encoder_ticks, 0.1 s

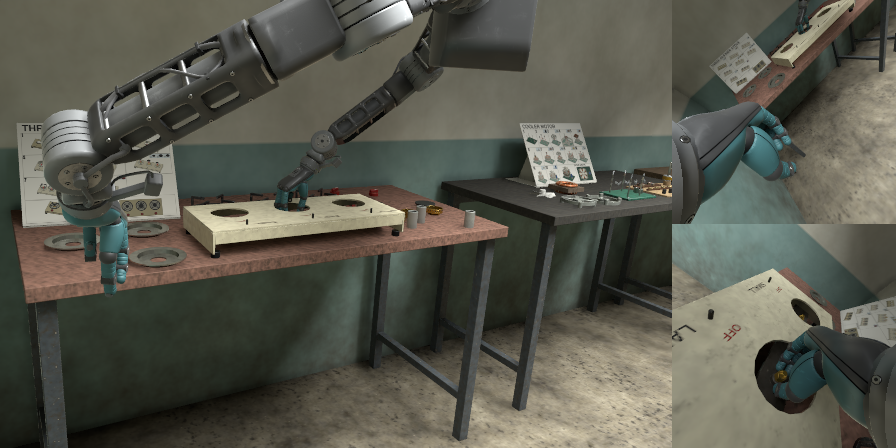R joints 25 61 -68 81 98 -19 -48, 450 -355 53, 0 -1 -100, 74 67 -1, 19, tips 15 30 125, 24 64 125, 6 64 125, -10 40 66. L joints 46 70 -75 60 135 -59 -100, 464 537 178, -1 0 -100, -42 91 0, 27, tips 15 -26 125, 24 -68 125, 6 -68 125, -10 -40 66. Torso joints 588. Base. Camera 29 1212 490, 18 -95 -27, -98 -20 6
2337,2736,1278,2970,3158,1830,1503,19,15,30,125,24,64,125,6,64,125,-10,40,66,2569,2844,1195,2729,3579,1375,907,27,15,-26,125,24,-68,125,6,-68,125,-10,-40,66,588,0,0,2048

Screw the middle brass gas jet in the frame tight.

2307,2687,1386,2894,3280,1642,1179,19,15,30,124,24,64,125,6,64,125,-10,41,66,2570,2845,1195,2730,3578,1374,908,27,15,-26,125,24,-68,125,6,-68,125,-10,-40,66,587,0,0,2048
